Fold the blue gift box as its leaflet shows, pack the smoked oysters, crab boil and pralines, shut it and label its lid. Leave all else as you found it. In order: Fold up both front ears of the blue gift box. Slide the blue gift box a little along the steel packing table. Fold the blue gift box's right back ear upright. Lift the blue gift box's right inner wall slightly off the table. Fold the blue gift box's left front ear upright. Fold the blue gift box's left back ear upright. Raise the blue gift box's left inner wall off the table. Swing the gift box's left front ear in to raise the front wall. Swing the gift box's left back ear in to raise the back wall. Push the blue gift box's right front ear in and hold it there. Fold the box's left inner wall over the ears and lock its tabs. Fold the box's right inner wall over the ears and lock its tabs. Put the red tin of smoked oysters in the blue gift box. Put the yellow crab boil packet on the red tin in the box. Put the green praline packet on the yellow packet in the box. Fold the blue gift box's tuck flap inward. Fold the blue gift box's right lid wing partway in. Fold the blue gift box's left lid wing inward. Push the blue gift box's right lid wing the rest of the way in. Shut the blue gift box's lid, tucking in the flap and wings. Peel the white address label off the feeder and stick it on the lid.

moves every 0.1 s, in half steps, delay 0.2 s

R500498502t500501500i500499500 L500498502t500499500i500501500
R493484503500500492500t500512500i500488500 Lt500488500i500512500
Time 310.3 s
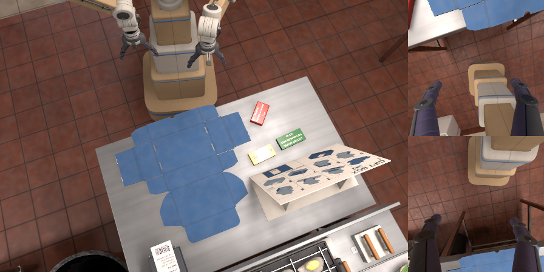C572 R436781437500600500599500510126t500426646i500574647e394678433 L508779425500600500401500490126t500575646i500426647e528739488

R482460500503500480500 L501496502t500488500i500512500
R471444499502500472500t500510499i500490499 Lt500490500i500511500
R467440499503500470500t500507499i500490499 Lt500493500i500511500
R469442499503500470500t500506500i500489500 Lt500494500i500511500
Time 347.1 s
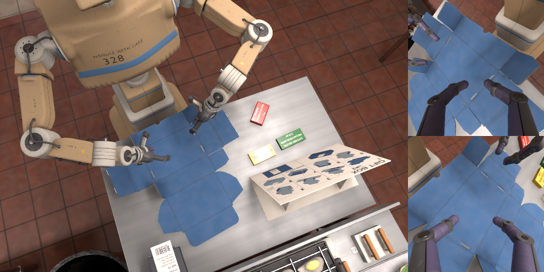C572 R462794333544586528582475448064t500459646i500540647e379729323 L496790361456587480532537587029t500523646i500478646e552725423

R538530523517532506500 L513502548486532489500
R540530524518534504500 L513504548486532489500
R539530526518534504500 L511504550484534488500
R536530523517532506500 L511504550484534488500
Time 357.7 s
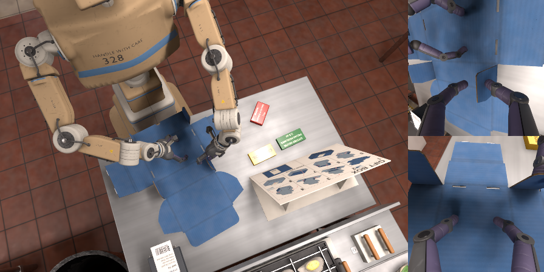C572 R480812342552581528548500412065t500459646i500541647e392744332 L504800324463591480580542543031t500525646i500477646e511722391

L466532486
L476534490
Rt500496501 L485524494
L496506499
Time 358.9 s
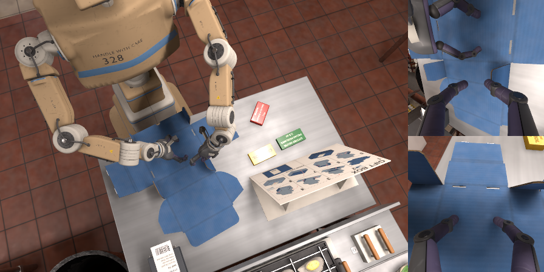C572 R480812342552581528548500412065t500459646i500541647e392744332 L501789326463591480580542543030t500524647i500477646e527711397

L542504602
Rt500497500 L545516597
L551528588
L557540583
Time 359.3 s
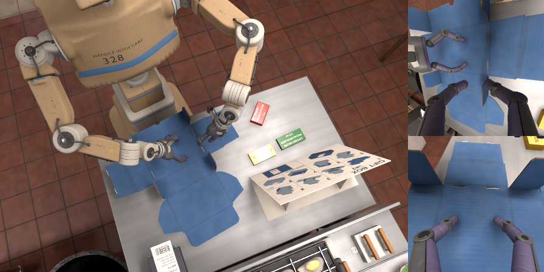C572 R480812342552581527548499412065t500459646i500541647e392744332 L509788346463591480580542543030t500524647i500477646e547712415

L562550576
L566554571500500500500
L571558564
Ri500511500 L572558554
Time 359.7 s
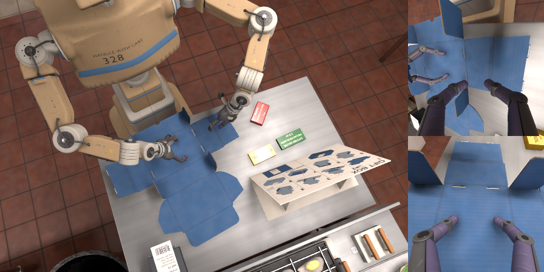C572 R480812342552581527547499412065t500459646i500541647e392744332 L522797362463591480580542543030t500524647i500477646e556717430

L551540535
hold
Rt500498501 L501500502
hold
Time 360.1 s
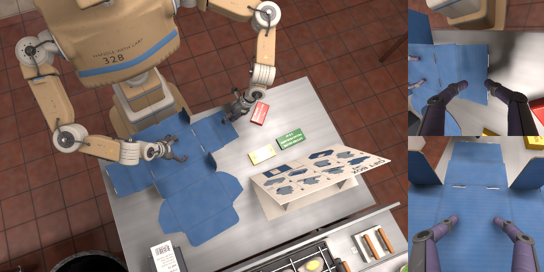C572 R480812342552581527548499412065t500459645i500541646e392744332 L534807372463591480580543543030t500524647i500477646e559721436

L498498500
Ri500510501
Rt500498502 L498500500
Ri500510502 L497502497
L495508495
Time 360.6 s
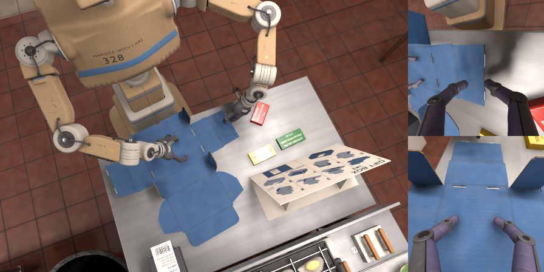C572 R480812342551581528548500412065t500459646i500541646e392744332 L534807372463591480580542543030t500524647i500477646e559721436

Rt500497501 L495518495
Ri500509501 L491522496e495506486
L479512491
Rt500497500 L472502489t500502500
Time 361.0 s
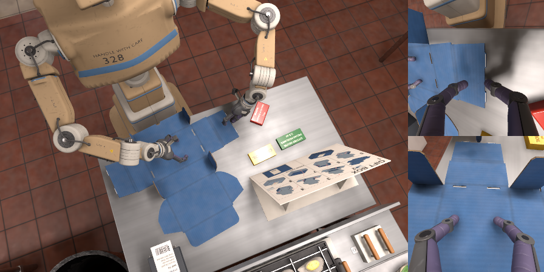C572 R480812342551581528548500412065t500459647i500541647e392744332 L533810371463591480580542543029t500523646i500477646e558722434

L476490490500502502500t500503501
L481484494
L485478494
L487468495t500494499
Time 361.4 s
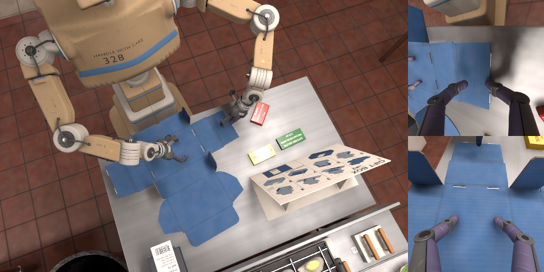C572 R480812342551581528548500412065t500459646i500541647e392744332 L531809369464591480580541543034t500528647i500477646e557721433

Rt500498500 L485460494t500491498
L481456492t500489498
L474456488t500487497
Rt500499501 L467460484t500486497
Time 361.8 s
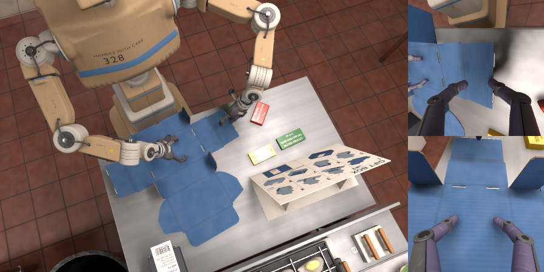C572 R480812342552581527548499412065t500459646i500541646e392744332 L529802368464591480580541543037t500531647i500477646e558718433

L459466480t500485497
L454472477t500484496
L450480476t500482496
L448490476t500483496
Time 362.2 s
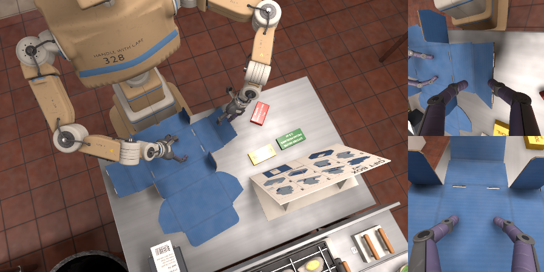C572 R480812342551581527548499412065t500459646i500541646e392744332 L525795366465592481580540544036t500530647i500477646e557714430

Ri500508501 L452500477t500492499
L459500480t500501502
L463502483t500505503
L479496493t500510503
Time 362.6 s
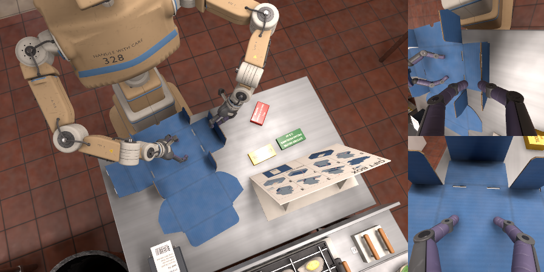C572 R480812342552581528548500412065t500459646i500541646e392744332 L516793361463591480580542543017t500511642i500477646e554715425

L516478512499500504500t500510502
L553472529496500507500
L571492539493500513500e528498566
L572522542490500518500e525514568
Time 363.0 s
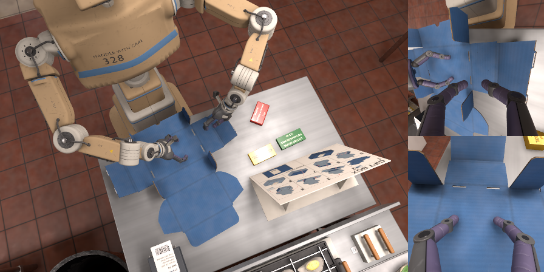C572 R480812342552581528548500412065t500459646i500541646e392744332 L516791361461590480579544543027t500521646i500477646e556714429

L571548541489500522500
Ri500508501 L554550531490500518500
L529530517
hold
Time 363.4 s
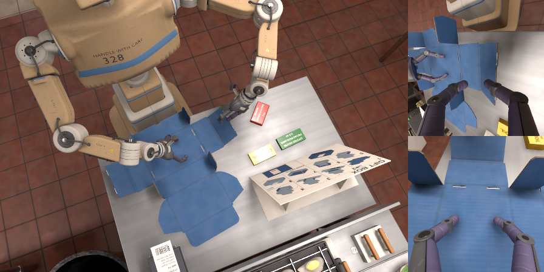C572 R480812342551581528548500412065t500459646i500541646e392744332 L530797369450583474573556539029t500523646i500477646e560719440

L498498500500498500500
hold
L498498501500500500500
Ri500507502 L498504500497500503500
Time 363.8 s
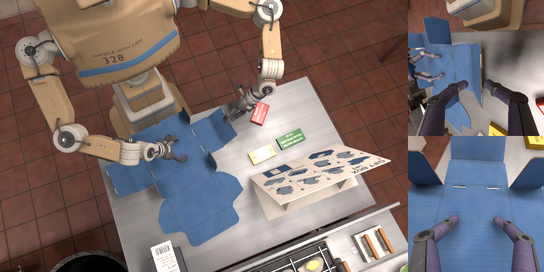C572 R480812342552581528548500412065t500459646i500541646e392744332 L533799370448581472571559538029t500523646i500477646e560720441

L498520500493500511500
L496532501492500515500t500496500i500505500
Rt500498500 L491530496493500511500
L483524492496500507500t500496500
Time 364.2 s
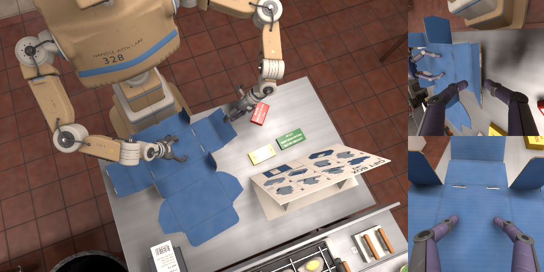C572 R480812342552581527548499412065t500459646i500541647e392744332 L532802370444577470568563537029t500523646i500477646e560723441

Ri500508501 L478518489t500496500i500505500
L478514491t500496500
Rt500499501 Lt500497499i500505498
L494500499t500499500i500502500
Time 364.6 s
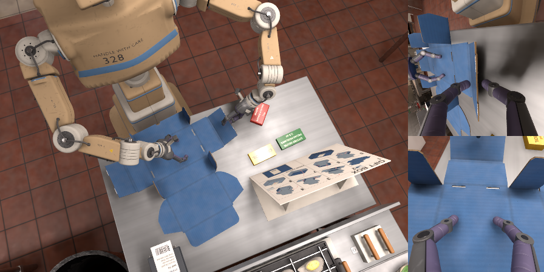C572 R480812342552581527547499412065t500458646i500540647e392744332 L529807368441574469565567535017t500517646i500483646e559727439

Lt500497499i500506498
Rt500499501 Lt500500501i500500501
Lt500497501i500503501
Lt500497501
Lt500495500i500504500
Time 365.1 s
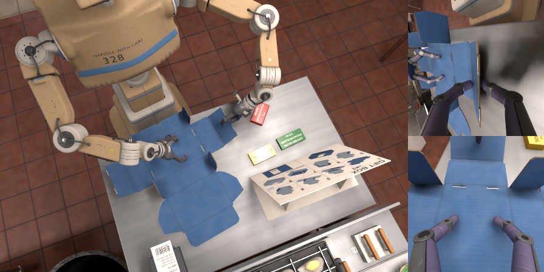C572 R480812342552581527548499412065t500459646i500541647e392744332 L528808368441574468565567535010t500515646i500488646e559728439

Lt500495500i500505500
Lt500495500i500505500
Lt500497500i500505500
Lt500495497i500507496
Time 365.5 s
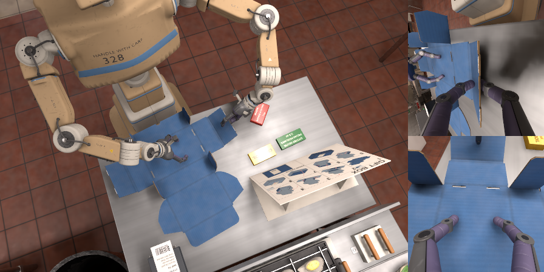C572 R480812342552581528548500412065t500459646i500541647e392744332 L528808368441574468565567535001t500509646i500491647e559728439

Rt500499500 Lt500490495i500515492
Lt500485492i500522488
Li500521489
Ri500508501
Rt500500501 L496488499500500498500i500521489
L489468495501500496500
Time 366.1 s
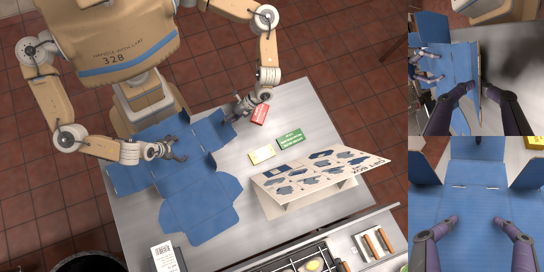C572 R480812342552581527547499412065t500459646i500541647e392744332 L528808368441574468565567535000t500507646i500493646e559728439

L481450492504500491500
L478448489510500484500
L474452488514500476500
L472458487517500471500
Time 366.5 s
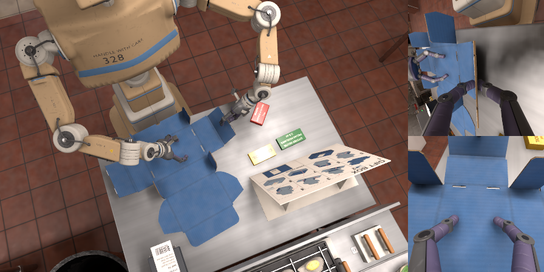C572 R480812342552581528548500412065t500459646i500541647e392744332 L525800366446579471569562537000t500507645i500493646e559723439

L472460487517500469500
L471462485518502467500
Ri500507500 L467462484518502467500
L463464481518500467500
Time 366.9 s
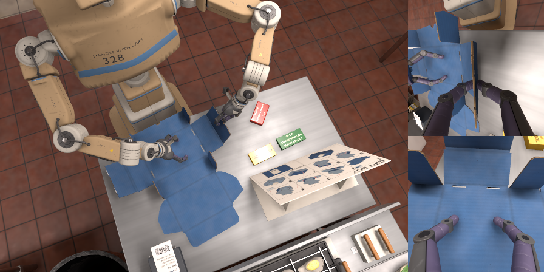C572 R480812342552581528548500412065t500459646i500541647e392744332 L520792363467593483582538544000t500507645i500493646e556714428

Ri500507501 L459464480516500469500e437446418
Rt500499500 L454466477515500471500e423436416
L449468474515500473500e410434419
L445472473515500473500e393438422
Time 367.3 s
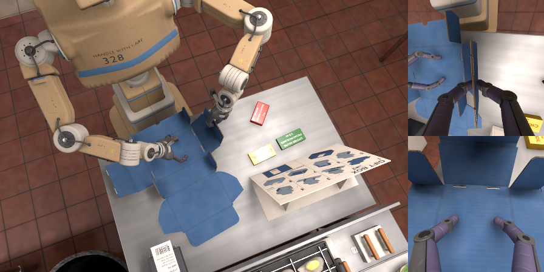C572 R480812342551581528548500412065t500459646i500541646e392743332 L513786360485599492587517547000t500507645i500493646e544703412

Ri500506502 L443476470514500475500e385450430
L441482470512500476500e371462435
L451486474508500481500t500492496i500514493e394478455
Rt500500501 L480486489502500492500t500499499i500503499
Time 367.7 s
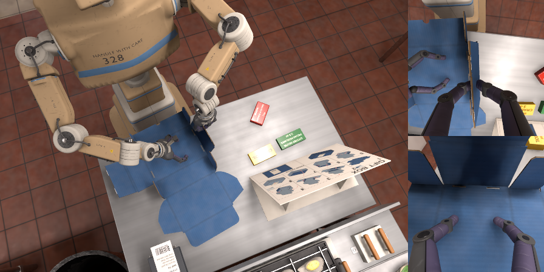C572 R480812342552581528548499412065t500459646i500541646e392744332 L502782354503600503588496547000t500507645i500493647e521693398

L505484503497500503500t500502500i500498500
L518484512496500509500t500503500i500496500
L519484515495500513500t500507500i500492499
L523480516492500515500t500516500i500486500
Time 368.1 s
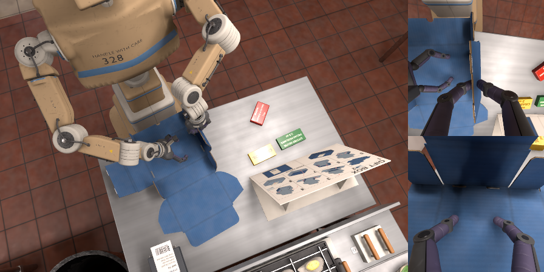C572 R480812342552581528548499412065t500459646i500541647e392744332 L501780353505600503588495548002t500510646i500491647e519690397

L530472519489500520500t500517500i500488500
L539464526486500525500t500511500
L529466533488500524500t500501500i500497500
Ri500506501 L494490544496500509500t500497500
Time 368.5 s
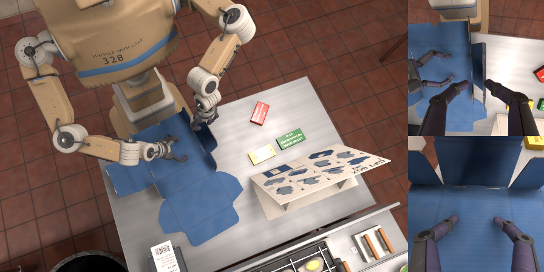C572 R480812342552581528548499412065t500459646i500541647e392744332 L507773357489599494587513548033t500528646i500477647e534689408

L456514549503502495500t500496500
L428532553509502486500
L419540555510500482500e451506454
L422548562510500484500e447510453
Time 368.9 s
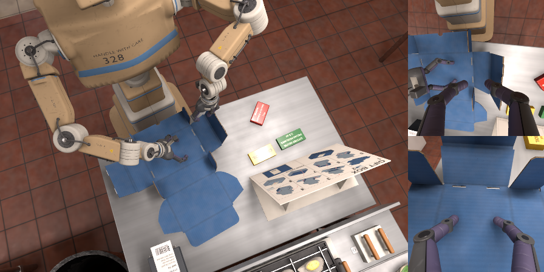C572 R480812342552581528548500412065t500459646i500541647e392744332 L500776366491599495588510547030t500524646i500477647e537689410

L436556565507500489500
L449566568503500495500
L464558559
L479532536
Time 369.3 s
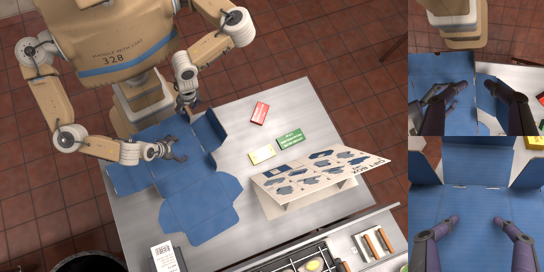C572 R480812342552581528548500412065t500459646i500541647e392744332 L487788379500600500588500547029t500523646i500477647e528694401

L493508513
hold
hold
hold
Ri500505501
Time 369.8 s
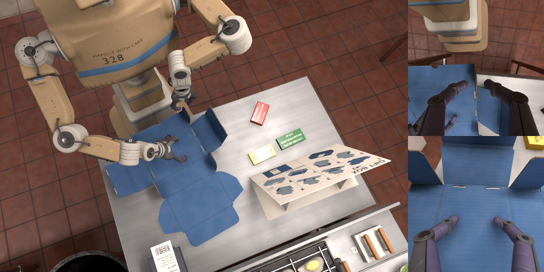C572 R480812342552581528548500412065t500459646i500541647e392744332 L484792383500600500588500547029t500523646i500477647e528697400

L504498501
L504498499
hold
hold
hold
